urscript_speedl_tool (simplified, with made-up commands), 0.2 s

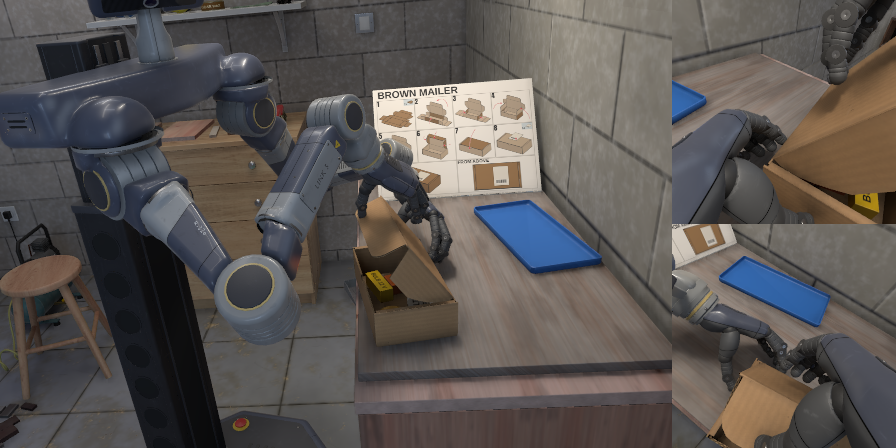R 57 390 909, -16 93 32, 97 10 20, 73, tips 16 2 124, 21 91 125, 4 91 125, -13 91 122, -27 92 108. L 107 504 963, -35 74 -58, -82 6 57, 78, tips 15 -1 124, 21 -94 126, 4 -93 125, -13 -94 121, -26 -91 108. Base. Camera 1390, -4 41 91, 100 9 0

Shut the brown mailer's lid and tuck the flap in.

right: speedl(in_tool([-0.030, -0.009, 0.092, -0.13, 0.00, -0.04]), a=5)
right: rq_move(61)
right: set_thumb([0.000, 0.000, 0.000])
right: set_index([0.000, 0.000, 0.000])
right: set_middle([0.000, 0.000, 0.000])
right: set_ring([0.000, 0.000, 0.000])
right: set_little([0.000, 0.000, 0.000])
left: speedl(in_tool([0.000, 0.000, 0.000, 0.00, 0.00, 0.00]), a=5)
left: rq_move(50)
left: set_thumb([0.000, 0.000, 0.000])
left: set_index([0.000, 0.000, 0.000])
left: set_middle([0.000, 0.000, 0.000])
left: set_ring([0.000, 0.000, 0.000])
left: set_little([0.000, 0.000, 0.000])
set_base([0.000, 0.000, 0.00])
